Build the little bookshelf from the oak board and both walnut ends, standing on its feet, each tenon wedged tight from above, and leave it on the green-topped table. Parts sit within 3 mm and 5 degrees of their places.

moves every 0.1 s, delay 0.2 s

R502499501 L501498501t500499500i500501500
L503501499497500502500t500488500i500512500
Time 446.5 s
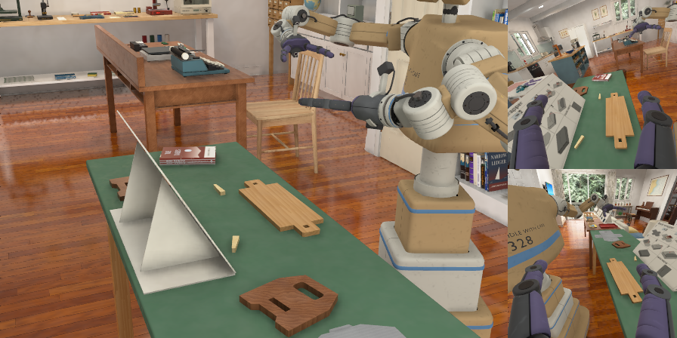C521 R538569677526519405403504474126t500426646i500574647e578560758 L539569527444515582582524552126t500575646i500426647e627576493

L506506496493501506500
L510514492486502513500t500489500i500511500e510495499
L515522487478504519500t500493500i500511500e517490500
L518528483473505523500t500494500i500511500e519488499
L519530481470506524500t500495500i500511500e517489500
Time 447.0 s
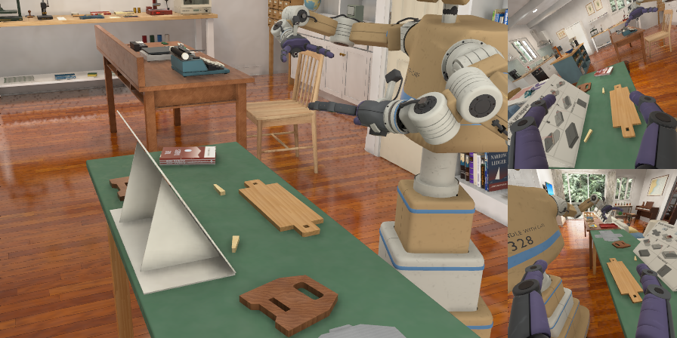C521 R538569677526519405403504474126t500426646i500574647e578560758 L542574524443519580579542546107t500562646i500439647e629576493

L519531481469508524500t500494500i500511500e514490501
L519531482469509524500t500493500i500511500
L519531482469511523500t500493500i500511500
L519530482469512522500t500492500i500511500
L520530482469513522500t500492500i500512500
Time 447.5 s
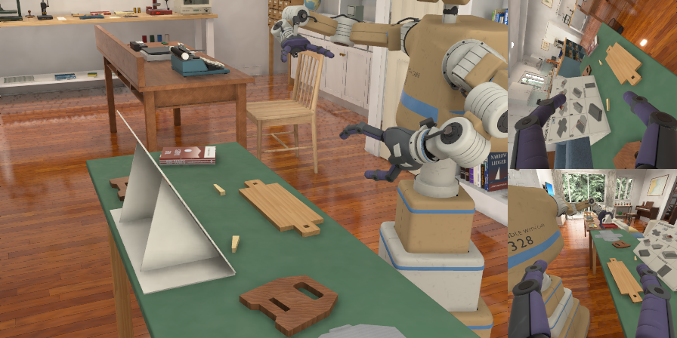C521 R538569677526519405403504474126t500426646i500574647e578560758 L551591513441535573551586500080t500552646i500455647e639572493

L520531481469514521500t500492500i500512500
L519532481468515521500t500492500i500512500e507497501
L518530482469516519500t500492500i500511500e504501502
L519530482469517518500t500489500i500506500e504501502
L519531481469518518500t500488500i500504500e505500503
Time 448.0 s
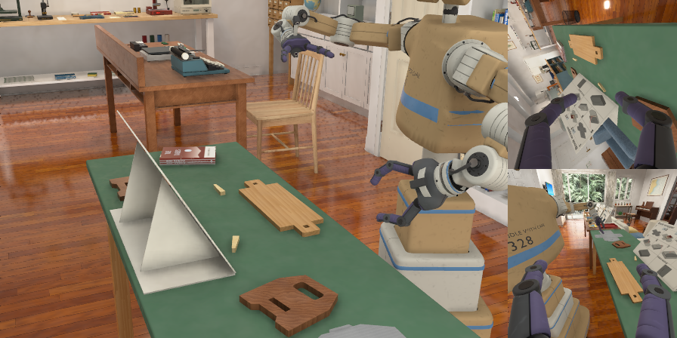C521 R538569677526519405403504474126t500426646i500574647e578560758 L561609502441550564507582443052t500540646i500471647e644569494

L519531481469519517500t500487500e504501501
L520531481468520516500t500496499i500508498e505504502
L519529482470521515500t500489496i500520493e503504503
L518529483471521513500t500498500i500500499e503503502
L514524486476518511500i500495502e502503502
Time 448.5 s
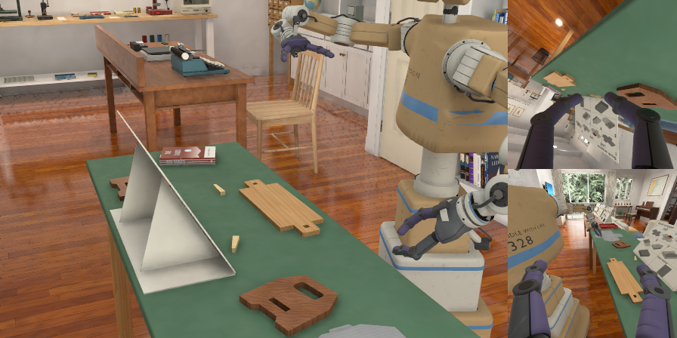C521 R538569677526520405403504474126t500426646i500574647e578560758 L571627491443564552461534415030t500526646i500480646e647570495

L510515490484512507500t500502502e501504502
L506508495490507504500i500494502
Li500498500
hold
hold
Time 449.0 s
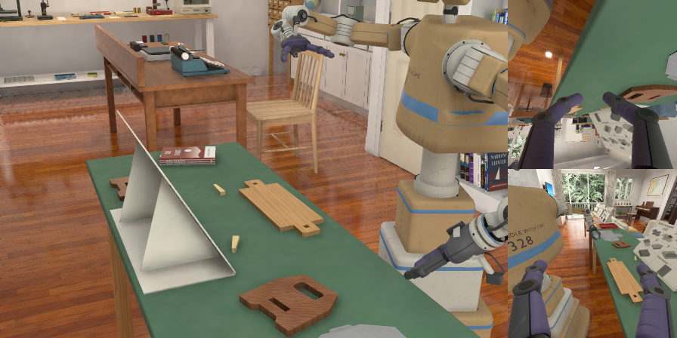C521 R538569677526520405403504474126t500426646i500574647e578560758 L577638485444570544438500422028t500523646i500478647e648571495

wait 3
L502497501
hold
hold
L501498501
hold
B500501499
B498506489
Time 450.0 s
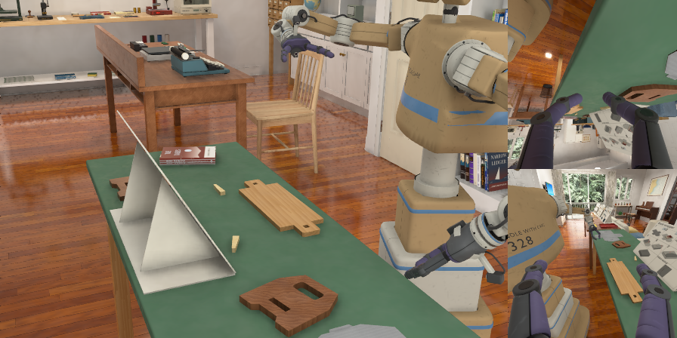C521 R538569677526519405403504474126t500426646i500574647e578560758 L577637485444571544438500421029t500523646i500478647e649571495

L501498501 B494515472
R502498499 B490524456
B489530446
B489531444
B490529448
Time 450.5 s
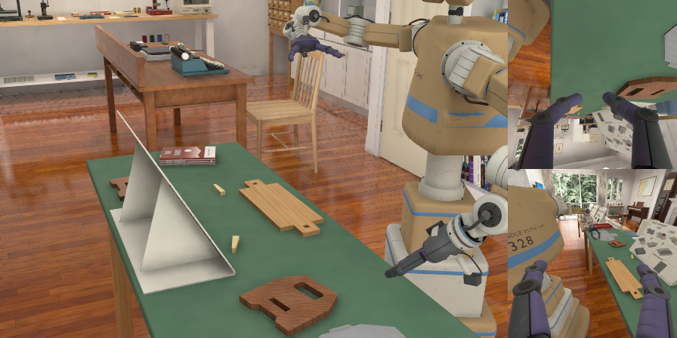C521 R545569679517519403401504484126t500426646i500574647e590560756 L566637484449571549431500428029t500523646i500478647e640571489

B492521462
B496509482
hold
hold
hold
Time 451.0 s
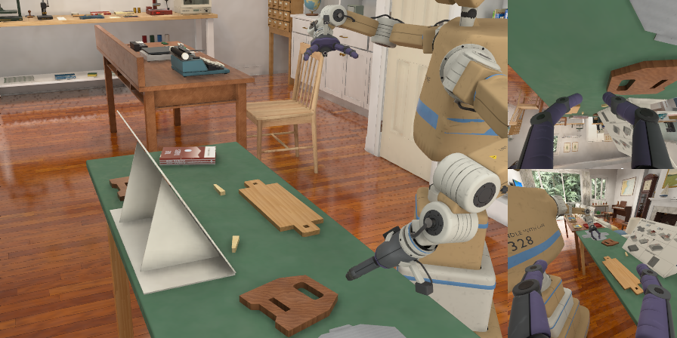C521 R555569679504520402400504497126t500426646i500574647e612560749 L550637483456571555422500438029t500523646i500478647e622571477

hold
hold
hold
hold
L496498502
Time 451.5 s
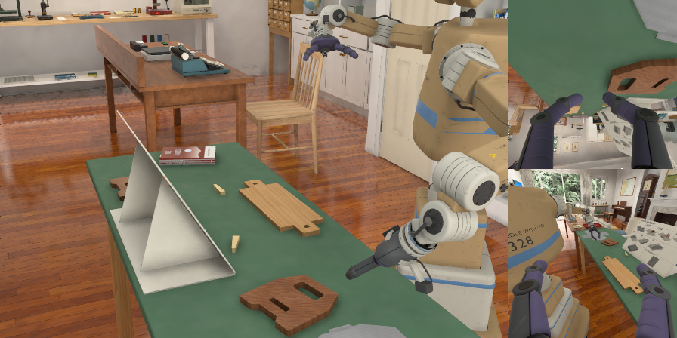C521 R555569679504520402400504497126t500426646i500574647e612560749 L550637483456571555422500438029t500523646i500478647e622571477

L490499503
L480499505e483506501
L472499507
L468498508500499500500
L470498507
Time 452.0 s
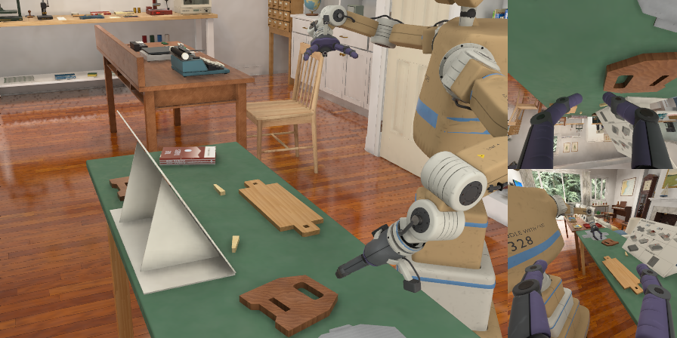C521 R555569679504520402400504497126t500426646i500574647e612560749 L543637484456570555422500438029t500523646i500478647e618572477

L478498506e481500501
L487498504e487502501
L494498502
hold
hold
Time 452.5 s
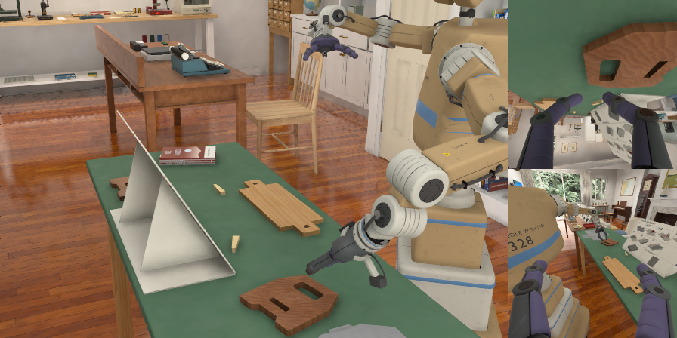C521 R555569679504520402400504497126t500426646i500574647e612560749 L531637487455570555422500437029t500523646i500478647e607572477

L502504500
L502510500
L502515500
L502518500499500501500
L502516500
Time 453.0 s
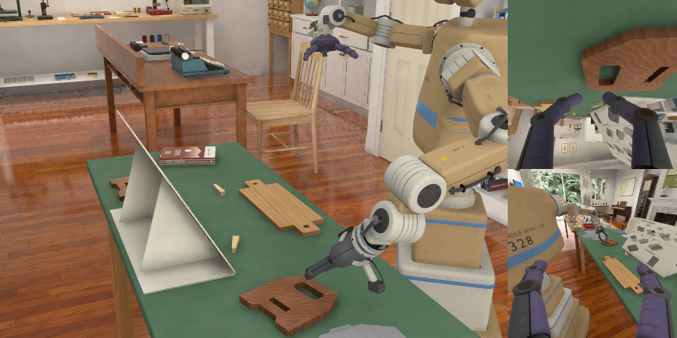C521 R555569679504520402400504497126t500426646i500574647e612560749 L531641487455571555422500437029t500523646i500478647e606573477

L502512500
L501508500
L501505501
L501502501
hold
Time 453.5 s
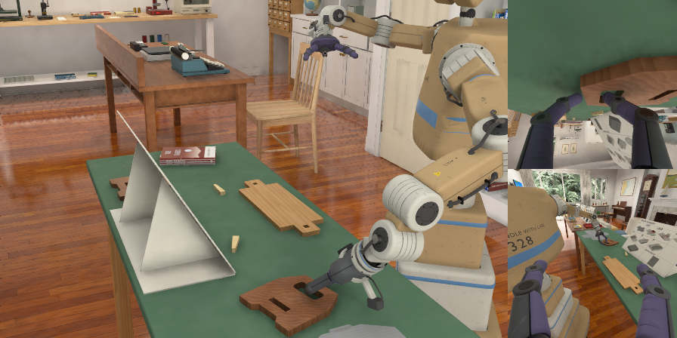C521 R555569679504520402400504497126t500426646i500574647e612560749 L531649487455571555422499437029t500523646i500478647e605574478

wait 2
Lt500495500i500504500
hold
Lt500494500
Lt500494500i500505500
Lt500494500i500505500
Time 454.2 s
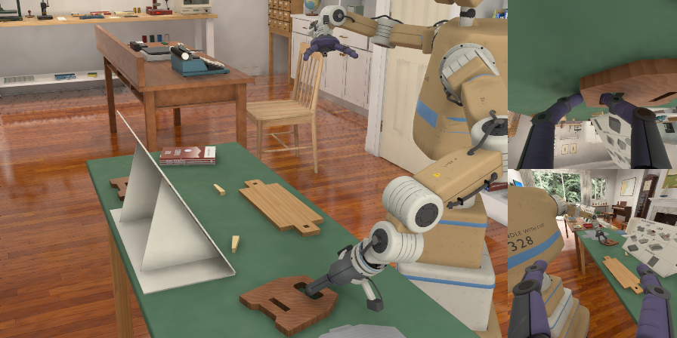C521 R555569679504519402400504497126t500426646i500574647e612560749 L531649487455571555422499437023t500520646i500480646e605575478

Lt500494500i500499500
Lt500488495i500516494
Lt500477488i500533483
Lt500470481i500545471
Li500543472
L502497501t500471483i500544472
L502493501
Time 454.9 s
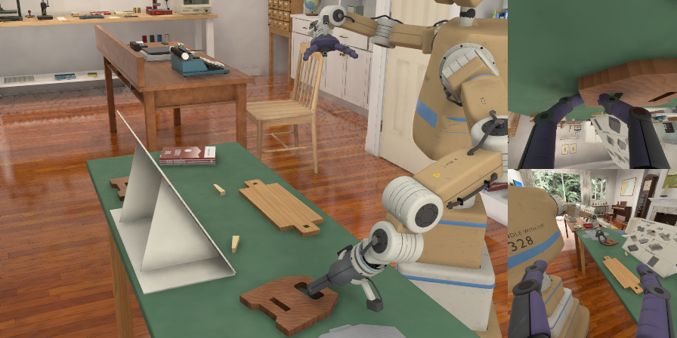C521 R555569679504519402400504497126t500426646i500574647e612560749 L531649487455571555422499437015t500514646i500482646e605575478

L501486503501500500500t500473485i500541476
L500479506502499499500t500478489i500535482
L498473513506496498500t500475486i500539478
L496469521510493498500t500472484i500542474
L494467528514491497500t500471483i500543472
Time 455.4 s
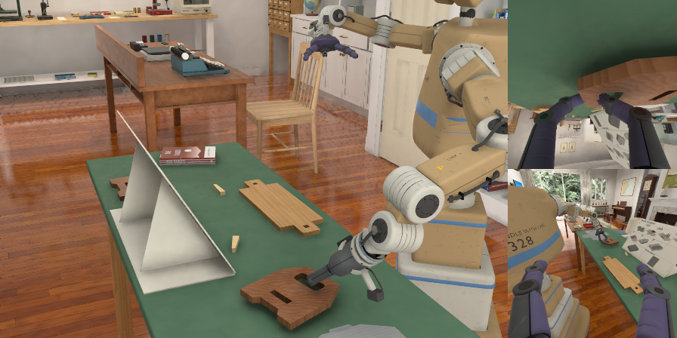C521 R555569679504519402400504497126t500426646i500574647e612560749 L530643489455570556423502436015t500514646i500482646e606574478

L493468532516491496500
L492469535518491495500e506512503
L491470536519490494500i500543473e506511503
L491471537520490494500
L491472538521491494500
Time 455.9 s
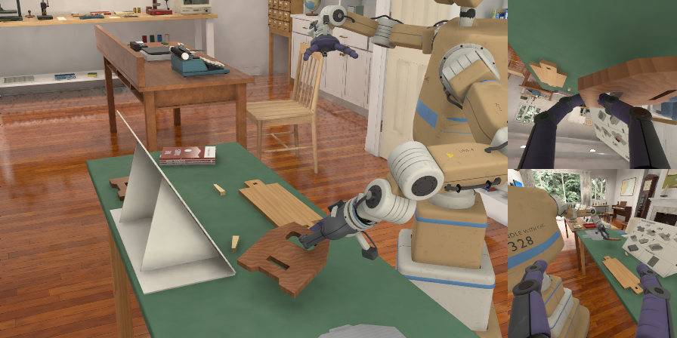C521 R555569679504520402400504497126t500426646i500574647e612560749 L526627505450558565437527428015t500514645i500483646e612580479

L491474539521492493500
L491475540522493492500
L491477540523493492500
L491479542523494492500
L490481542523495491500
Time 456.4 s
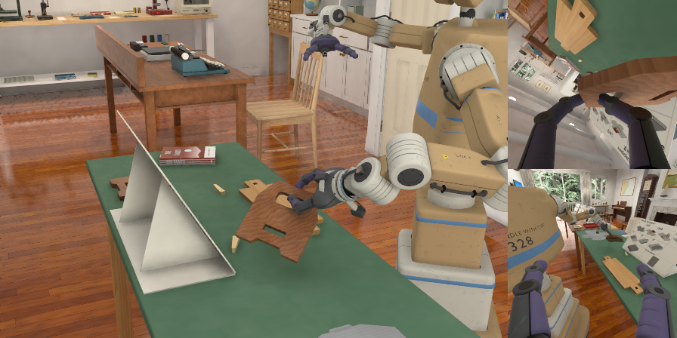C521 R555569679504520402400504497126t500426646i500574647e612560749 L520613526446538575455562436015t500514645i500483646e612590483

L490483543524496490500
L489486543524497490500
L490488542524497490500
L490491543524498490500
L490493544524500489500
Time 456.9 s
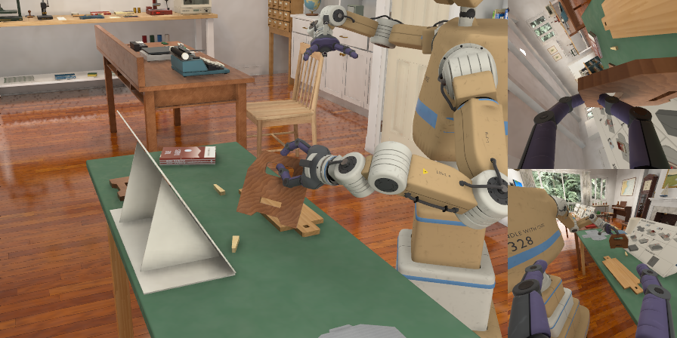C521 R555569679504520402400504497126t500426646i500574647e612560749 L514605548444515582474590466015t500514645i500483646e608605493

L489495543523501489500
L489498544524502489500
L489501542523503489500
L490504541522503489500
L492505534518503491500
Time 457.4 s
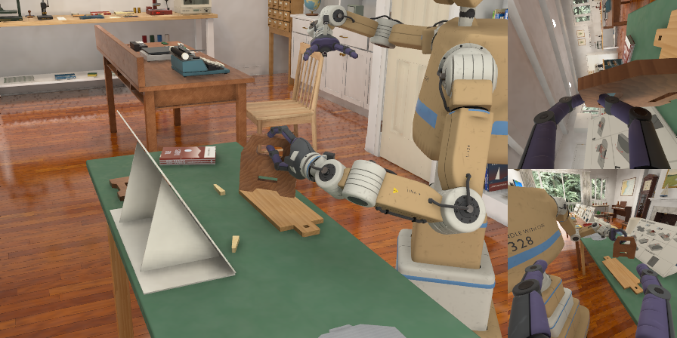C521 R555569679504520402400504497126t500426646i500574647e612560749 L508602572446490583495600509015t500514645i500483646e601619510

L495504525513503494500
L498502514508502497500
L500500506
hold
hold
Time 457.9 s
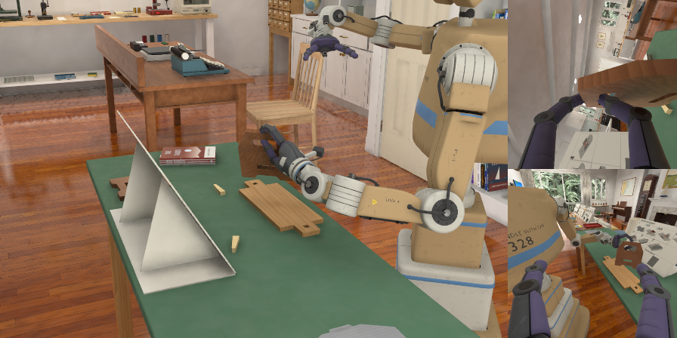C521 R555569679504519402400504497126t500426646i500574647e613560749 L505604585448476582508594533015t500514645i500483646e597625525

L501499499500500499500
hold
hold
B500500502
B502499510
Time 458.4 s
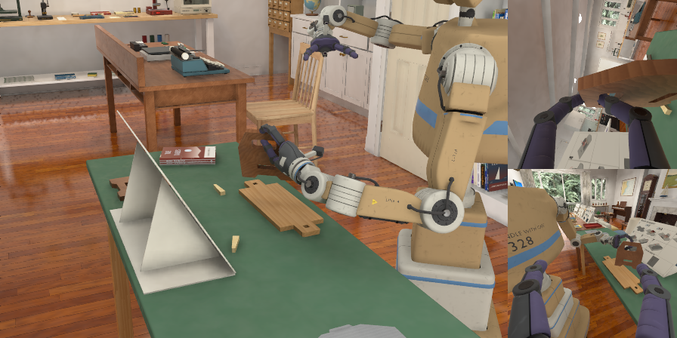C521 R555569679504519402400504497126t500426646i500574647e613560749 L505604585448476582509594533015t500514645i500483646e597625525

B504498521
B506497532
B508496542
B510495551
B511494559
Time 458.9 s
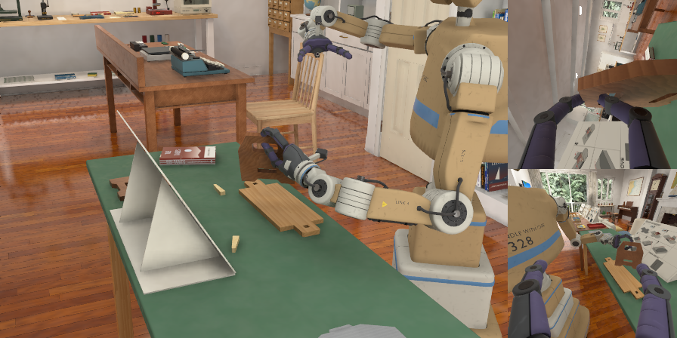C521 R549569675511519403401504489126t500426646i500574647e603560748 L506604577442476578506594533015t500514645i500483646e601625524

B513493567
B514493573
B515493577
B515493578
B516492582
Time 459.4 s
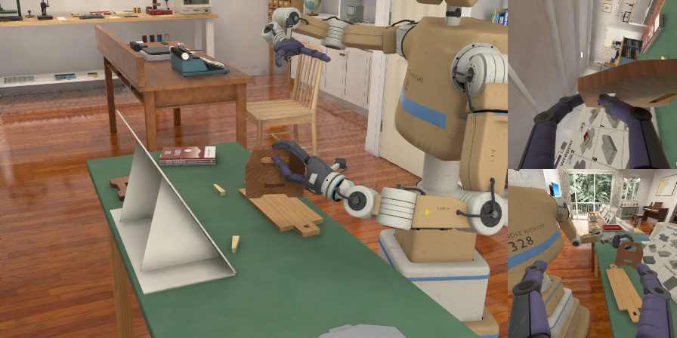C521 R531569656534519408406504466126t500426646i500574647e568560741 L513604551425477562498594534015t500514645i500483646e617625523

B515492579
B514493575
B514493572
B513493566
B511494559
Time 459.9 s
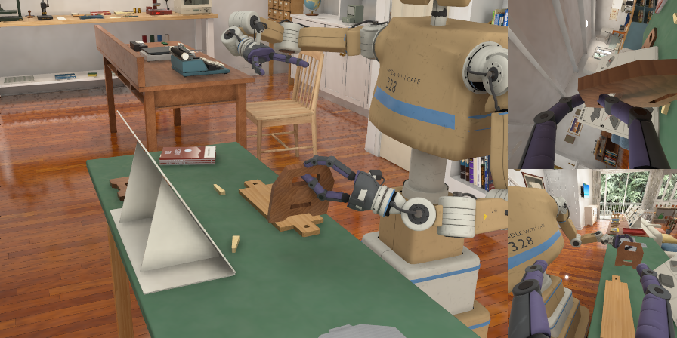C521 R517569629560519422420504440126t500426646i500574647e527560721 L530604523410477537489594532015t500514645i500483646e638625526

B510495551
B508496541
B505497530
B503498520
hold
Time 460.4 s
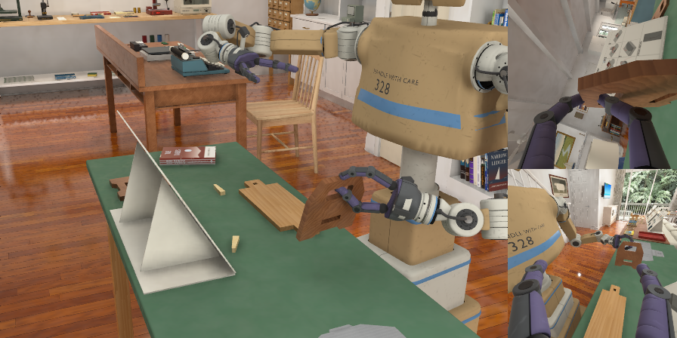C521 R511569609573519435433504426126t500426646i500574647e502560700 L544604508405477519483594529015t500514645i500483646e651625532

hold
hold
R502506499501501501500 L501499500 B500500500
R502515496502503502500 L501500500
R503527493504505504500 L502502500
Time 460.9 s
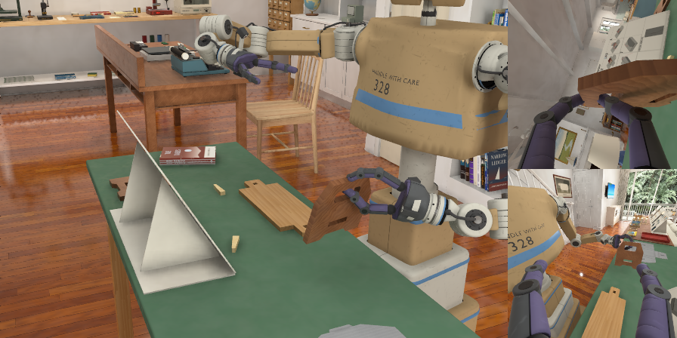C521 R511569607575520437435504424126t500426646i500574647e499560696 L547604506404476517482594529015t500514645i500483646e653625534

R504537492505507505500 L502503500
R504543490506508506500 L503504500
R504546489507508506500 L503505500
R504547489507509506500 L503507500
R504548489506509506500 L503508500500499500500
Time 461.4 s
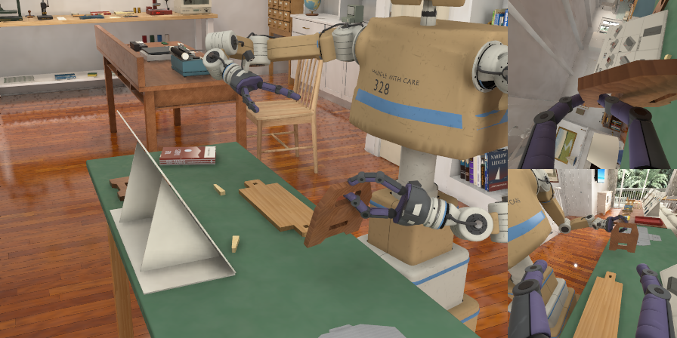C521 R512588602566531431427505432126t500426646i500574647e500568698 L548606506404476517482594529015t500514645i500483646e654625534

R504547489506509507500 L504508500
R504546489506509507500e503514499 L504507500
R504547488506510506500e503514497 L503507499500500501500t500471484i500544472
R504547489506510506500 L503506499
R504546489506510506500 L503504500
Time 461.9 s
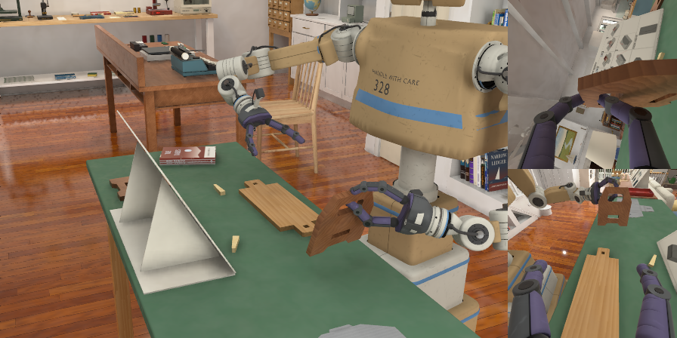C521 R513615595550546427417504445126t500426646i500574647e502577698 L549611505404476516481594528015t500514645i500483646e655626534

R504543490506509506500 L502504500500499500500
R503532493504507505500 L502502500
R502520496503504503500
R501509498 L501499501
R501502499500501501500
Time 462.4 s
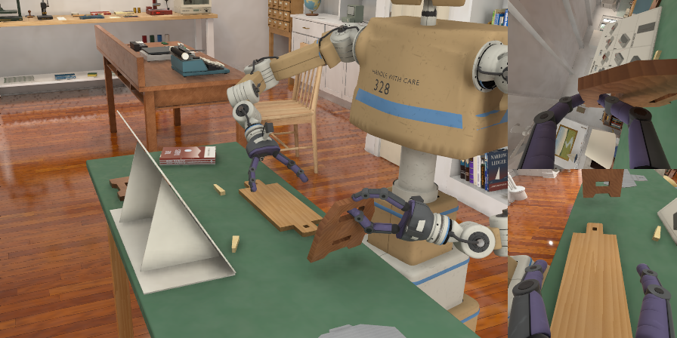C521 R514637590535556425409501458126t500426646i500574647e504586696 L550614505404476515481594528015t500514645i500483646e656625535

hold
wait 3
R501498501
R501497502
hold
hold
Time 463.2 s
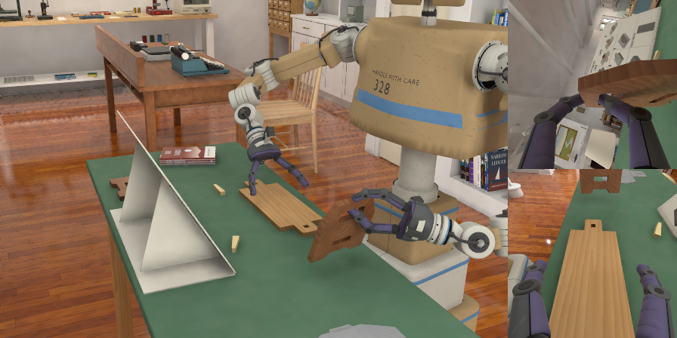C521 R515638589534557425409500459126t500426646i500574647e505587695 L550614505404476515481594528015t500514645i500483646e656625535

hold
R501504500
R501510500
R500515501
R499518501
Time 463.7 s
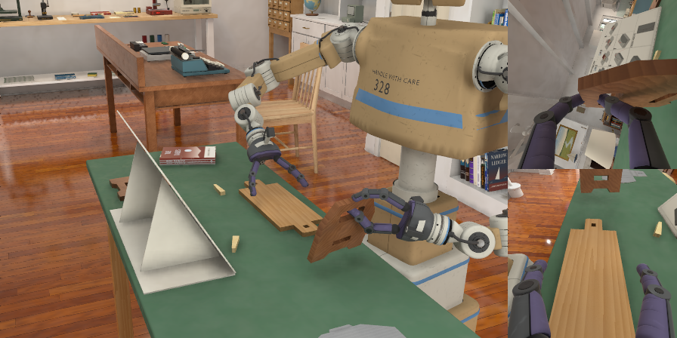C521 R515639590534557425409500459126t500426646i500574647e505587695 L550614505404476515481594528015t500514645i500483646e656625535

R500517501
R501514501
R501509501
R501505501
R501502501
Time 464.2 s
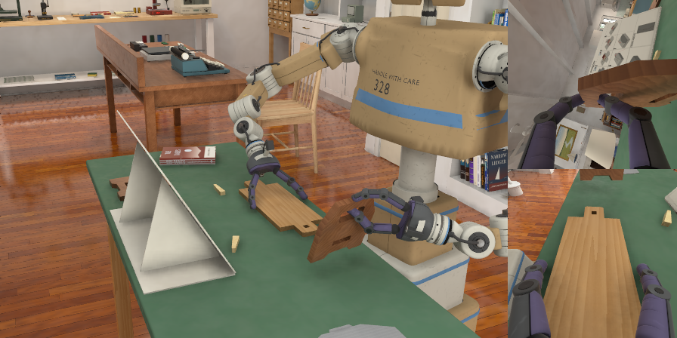C521 R514648590534557425409500459126t500426646i500574647e506591694 L550614505404476515481594528015t500514645i500483646e656625535

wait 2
Rt500505500i500495500
hold
Rt500505500
Rt500504500i500496500
Ri500496500
Rt500503500i500495500
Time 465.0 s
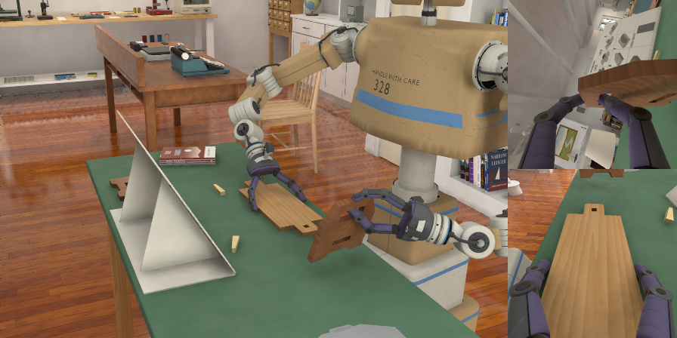C521 R514650590534557425409500459120t500432646i500568647e507592693 L550614505404476515481594528015t500514645i500483646e656625535

Ri500501500
Rt500511503i500480504
Rt500526503i500459502
Rt500537502i500441497
R501498500
R501495500t500538500i500442495
R501490500i500443495 L500499502
R500481500500500500500 L499500504
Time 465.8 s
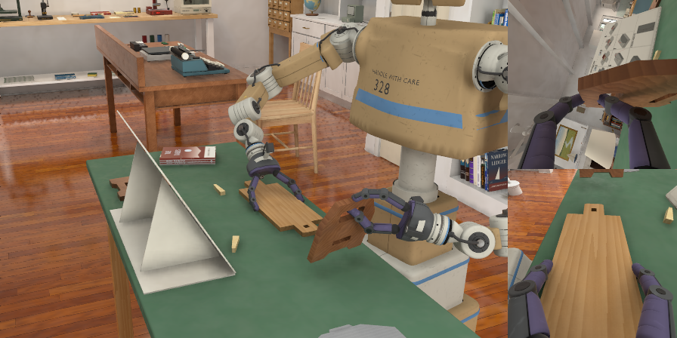C521 R514649590534557425409500459113t500435647i500565647e507592693 L550614505404476515481594528015t500514645i500483646e656625535

R500475500 L499501505
R500476494500498500500 L499501505
R499480486500497500500 L498501505
R498487477500496500500 L498501504
R497492469500495500500e492493461 L498501504
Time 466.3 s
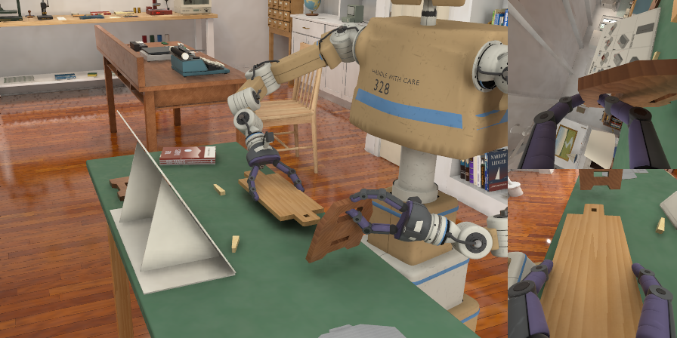C521 R514641589534558426409500458113t500435647i500565647e505589693 L549615506404476515481594528015t500514645i500483646e656626536

R497495465500494500500e495492456 L499501505
R496496464500494501500e498491451 L499501505
R497496465500494501500e501489450 L499500505
R497496468500495501500 L498500505
R497496476500496500500 L499500504
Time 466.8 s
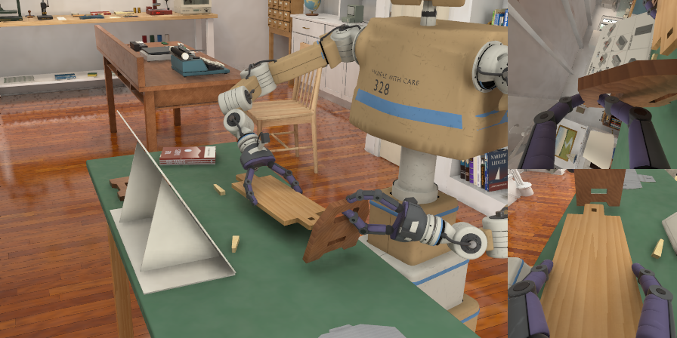C521 R512638572542558430414500449113t500435647i500565647e502585673 L547616509404476515481594528015t500514645i500483646e655626537

R498497485500498500500 L500499503
R500497493
L500498502
hold
hold
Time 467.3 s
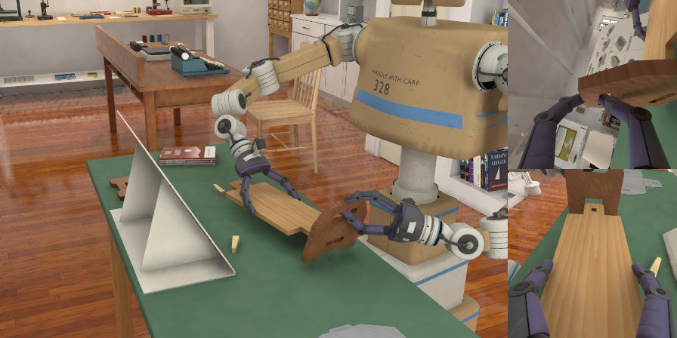C521 R511637560546558433417501444113t500435647i500565647e504581656 L547617510404476515481594528015t500514645i500483646e655627538

hold
hold
R501498502
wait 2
R501498502 L497501504
L493503508501500501500
L492501509
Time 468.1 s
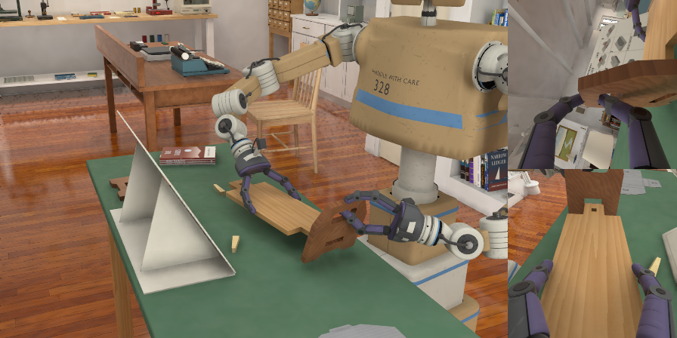C521 R511637561546558433417500444113t500435647i500565647e504581657 L547617510404476515481594528015t500514645i500483646e655627538

L494499509
L496496508499500499500
L498494506497500498500
L497493506495500496500
L496493508492500495500
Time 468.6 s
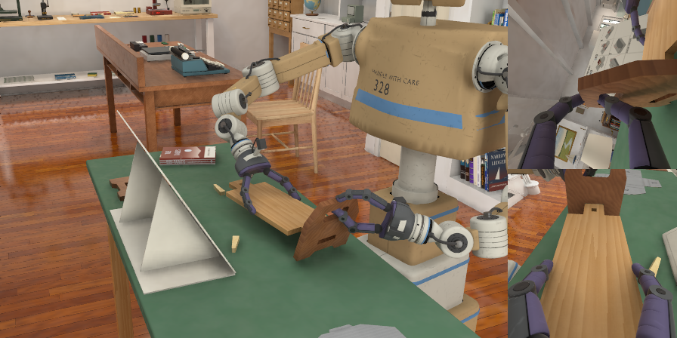C521 R511637561546558433417500444113t500435647i500565647e504581657 L543618514404476515481594528015t500514645i500483646e652628540

L495493511490500494500
L493493512489500492500
L492493513489500492500
L492494514489500493500
L492496515492500495500
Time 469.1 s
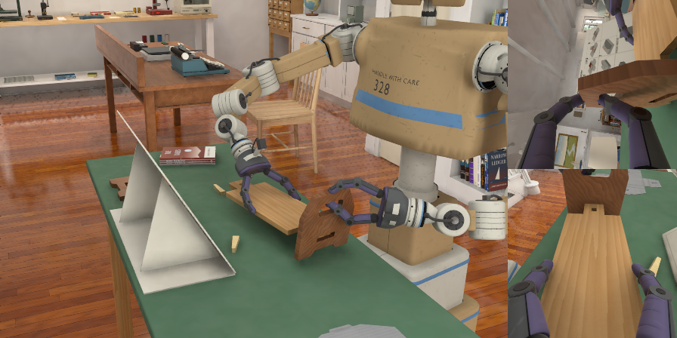C521 R511637561546558433417500444113t500435647i500565647e504581657 L540615519402490518492599512015t500514645i500483646e653627539

L490497516495500497500
L490497516
L491498516
L492498514500500500500
L493498512
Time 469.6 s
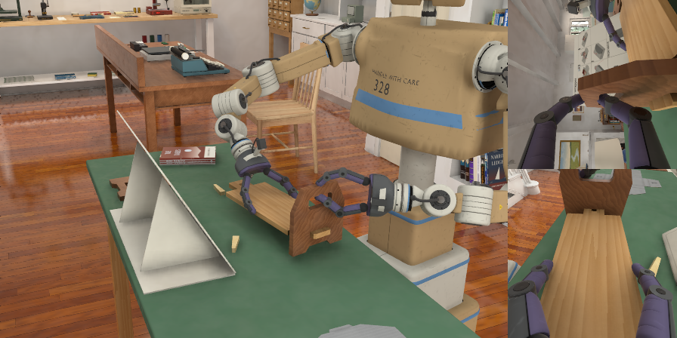C521 R511637561546558433417500444113t500435647i500565647e504581657 L535615526402498518499600501015t500514645i500483646e651628540

L496498508
hold
hold
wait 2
R501500501499499500500 L501499501500500500500
R501503501498500499500 L501501502499500500500
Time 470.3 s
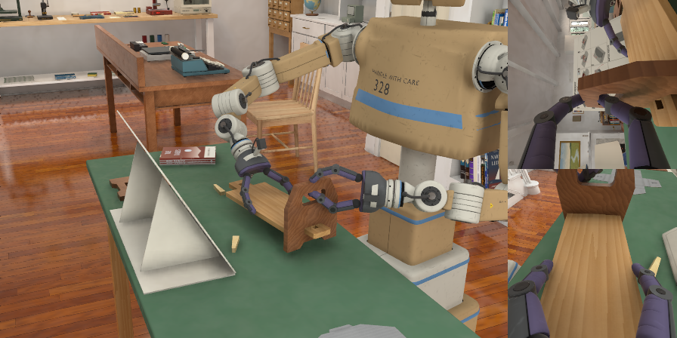C521 R511637561546558433417500444113t500435647i500565647e504581657 L532615530402499518499600501015t500514645i500483646e648629542

R501507502497500498500 L500503503498500499500
R501509502496500498500 L499504503498500499500
R501510502496500498500 L499504503498500499500
R501510502496500498500 L499504504498500499500
R501508501496500498500 L500503503498500499500
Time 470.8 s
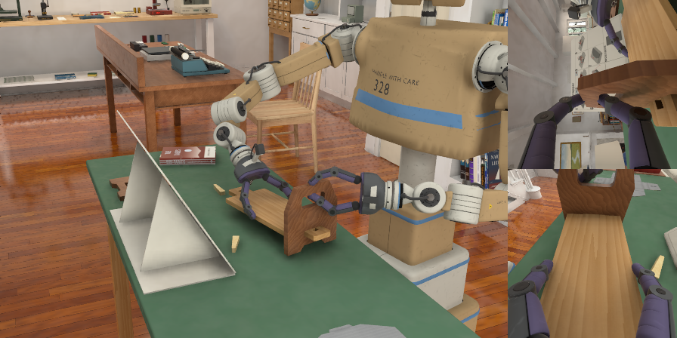C521 R511641561548553430417500444113t500435647i500565647e505584657 L531617531402501518500600498015t500514645i500483646e648629543

R501505501497500498500 L500501502
hold
R502499501 L501499501500500500500
L501499501
Lt500472485i500544471
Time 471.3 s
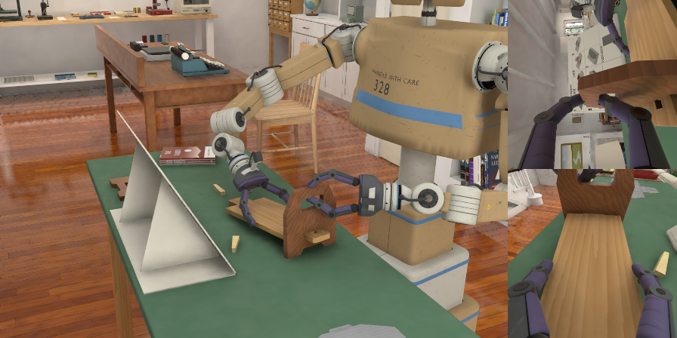C521 R510645561549548428418500443113t500435647i500565647e507587655 L531618532402503518502600496015t500514645i500482646e648629543

hold
hold
hold
R502498500
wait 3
Rt500519502i500470502 Lt500485494i500525489
Rt500501500i500500501 Lt500501500i500501500
Rt500498500i500502500 Lt500502500i500498500
Rt500496500i500504500 Lt500504500i500497500
Rt500493500i500505500 Lt500504500i500497500
Rt500491500i500506500 Li500498500
Rt500495500
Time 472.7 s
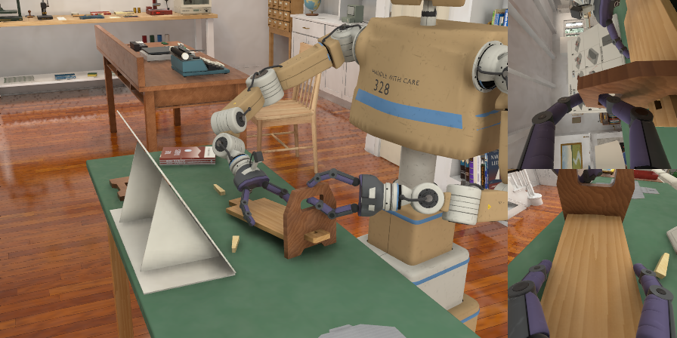C521 R511644561549548428418500443119t500432646i500568647e507587655 L531619532402503518502600496021t500517646i500479646e648629543

Lt500503500i500501500
R501497501 Lt500503500i500501500
R501492501 L502498500i500501500
R500485504499499502500 L503498498i500499500
R498479510497498506500 L504499496t500501500i500499500
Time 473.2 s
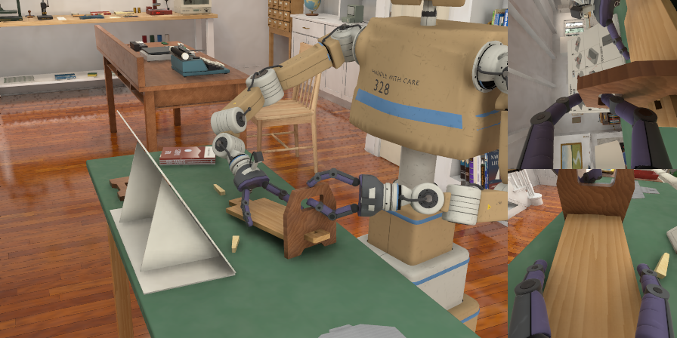C521 R511644561549548428418500443126t500425647i500574647e507587655 L531619532402503518502600496027t500521646i500478647e648629543

R493476521494495513500 L505499495
R487476533490490521500 L506498493
R482479543487486528500 L509498492499500499500
R480482549486484532500e490478550 L511498491499501497500
R480485551486483533500 L514498492499501495500
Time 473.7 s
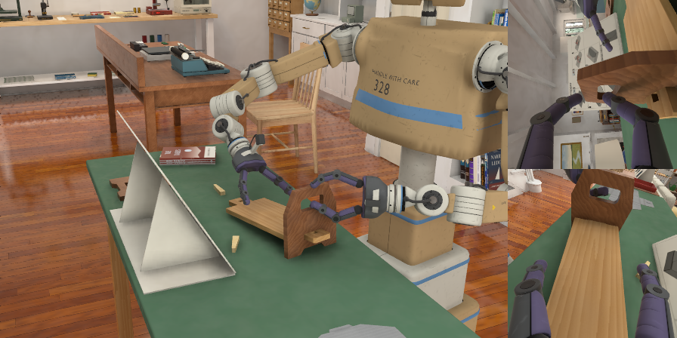C521 R507635568545551427424479438126t500425647i500574647e502583668 L533618529402503518502600496029t500523646i500478647e650628541

R480487550487483533500 L515498492499501494500
R479488551488482534500 L518498492499502492500e508493483
R479489550489481534500 L520498492498503490500e508490479
R478491550490480534500 L522497493498504489500
R479492550491480534500 L522497493498504488500
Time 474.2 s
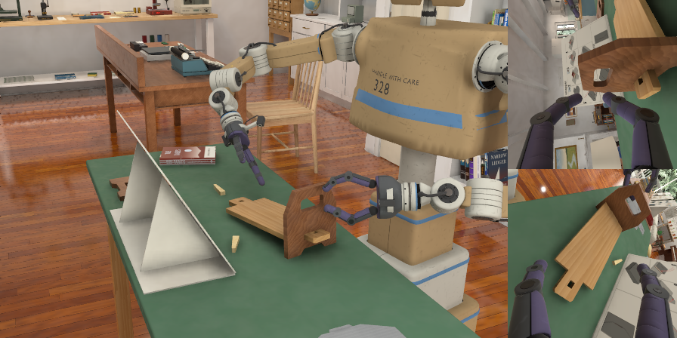C521 R496627595533558426474430434126t500425647i500574647e500572696 L540618524403513520512599494029t500523646i500477647e655625534

R480494549493480533500 L522498493498504488500
R479496550493480534500 L522498493498503488500
R479498550494479534500 L522497493498503488500
R479499550496478534500 L523497494498504488500
R479500549497478534500 L522498493498504489500e510472472
